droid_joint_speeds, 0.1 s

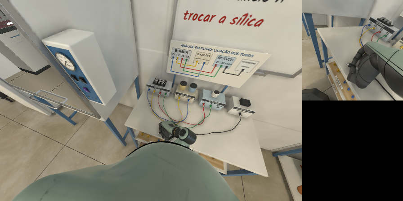R joints 20 -12 130 40 -104 -34, 387 47 7, -17 25 -95, 82 57 0, 0, tips 22 41 127, 25 67 129, 8 53 83, -13 48 74. Torso joints 583. Base. Camera 101 25 756, 58 21 -79, 34 -94 0

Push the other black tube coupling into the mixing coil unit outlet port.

[0.13, 0.20, 0.32, -0.07, -0.20, 0.68, 1.00, 0.001, -0.012, 0.013, -0.003, 0.007, 0.014, 0.000, 0.000, -0.014, 0.000, 0.005, -0.017, 0.000, 0.000, 0.000, 0.00]
